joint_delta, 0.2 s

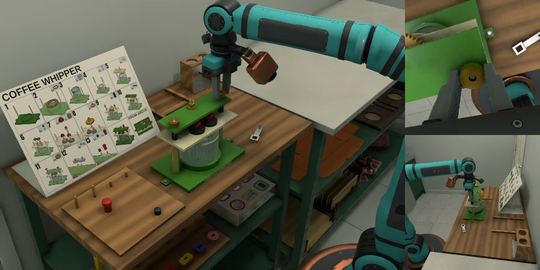R joints -27 -6 95 0 90 -161, 542 241 201, 0 0 -100, 14 -99 0, 29. Base. Camera -349 951 847, 66 -48 -58, -58 -81 0

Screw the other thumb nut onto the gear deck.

R500500504499496720489
